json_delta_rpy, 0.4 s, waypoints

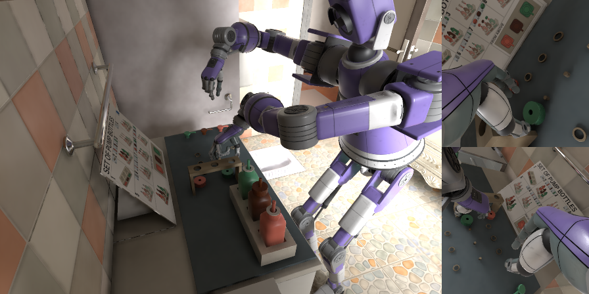R 394 -361 1066, 0 0 -100, 84 54 0, 10, tips 15 29 124, 15 65 125, 6 43 74, -10 40 65. L 441 -165 895, 9 30 -95, -96 30 0, 55, tips 16 -12 124, 23 -82 126, 6 -82 125, -10 -41 66. Base. Camera 744 548 1497, -30 -76 -57, -92 40 -5

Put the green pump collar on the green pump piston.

{"right": {"position": {"x": 0.0, "y": -0.1, "z": 0.0}, "thumb": {"thumb_x": 0.0, "thumb_y": 0.1, "thumb_z": 0.0}, "index": {"index_x": -0.1, "index_y": -0.3, "index_z": -0.1}, "middle": {"middle_x": 0.4, "middle_y": 0.2, "middle_z": -0.4}, "ring": {"ring_x": 0.0, "ring_y": 0.2, "ring_z": 0.3}}, "left": {"position": {"x": 1.3, "y": 3.3, "z": -34.2}, "rotation": {"roll": 0.0, "pitch": 0.0, "yaw": -0.1}, "grip": 0.58, "thumb": {"thumb_x": 0.5, "thumb_y": 0.7, "thumb_z": 0.0}, "index": {"index_x": 0.0, "index_y": -0.1, "index_z": 0.0}, "ring": {"ring_x": 0.0, "ring_y": -0.4, "ring_z": -0.3}}, "base": {"forward": -0.1, "left": -0.1, "turn_left": 0.0}}
